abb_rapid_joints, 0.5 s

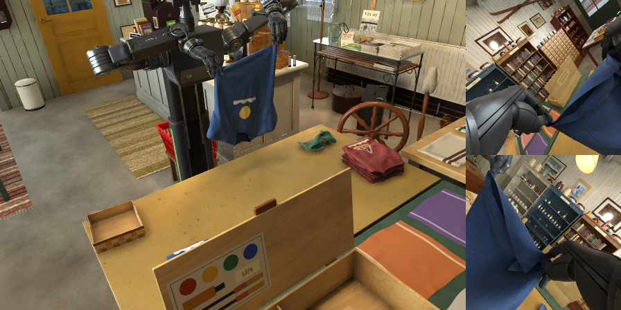R joints 111 53 -84 133 61 -73 69, 478 -102 482, 35 10 -93, 89 27 37, 0, tips 18 60 93, 17 72 108, 5 28 99, -11 57 103, -23 58 91. L joints 147 57 -117 117 94 -50 39, 500 158 552, 29 -14 -95, -85 42 -32, 0, tips 10 -41 103, 18 -38 104, 3 -44 106, -11 -38 102, -23 -40 92. Torso joints 826. Base. Camera 1600 -670 888, -75 41 -52, 52 85 -8
T_ROB_R: MoveAbsJ [110.6,53.4,-84.1,132.7,60.6,-73.2,69.4], vmax, fine, tool0;
T_ROB_R: g_MoveTo 0.0;
T_ROB_R: Set_thumb [18.1,60.1,93.4];
T_ROB_R: Set_index [17.3,72.1,107.8];
T_ROB_R: Set_middle [4.5,27.6,99.3];
T_ROB_R: Set_ring [-10.9,56.6,102.5];
T_ROB_R: Set_little [-23.1,58.2,91.5];
T_ROB_L: MoveAbsJ [146.9,57.1,-117.3,117.0,93.8,-49.8,38.8], vmax, fine, tool0;
T_ROB_L: g_MoveTo 0.0;
T_ROB_L: Set_thumb [10.1,-40.6,102.6];
T_ROB_L: Set_index [17.9,-38.4,104.2];
T_ROB_L: Set_middle [3.2,-43.5,106.0];
T_ROB_L: Set_ring [-10.5,-38.5,102.4];
T_ROB_L: Set_little [-23.0,-40.1,92.1];
Set_torso [825.5];
Set_base [0.0,0.0,0.0];

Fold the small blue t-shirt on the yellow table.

T_ROB_R: MoveAbsJ [121.3,54.1,-94.0,140.3,64.7,-72.6,77.6], vmax, fine, tool0;
T_ROB_R: Set_thumb [18.1,70.3,84.7];
T_ROB_R: Set_index [17.3,60.3,107.8];
T_ROB_R: Set_middle [4.5,27.3,99.1];
T_ROB_R: Set_ring [-10.4,57.1,102.5];
T_ROB_R: Set_little [-23.1,58.3,91.5];
T_ROB_L: MoveAbsJ [151.2,59.8,-116.1,122.7,98.0,-55.6,40.2], vmax, fine, tool0;
T_ROB_L: Set_thumb [19.2,-73.7,78.0];
T_ROB_L: Set_index [15.1,-19.3,92.3];
T_ROB_L: Set_middle [4.4,-29.3,98.1];
T_ROB_L: Set_ring [-10.5,-39.1,102.2];
Set_base [0.0,-0.2,0.0];
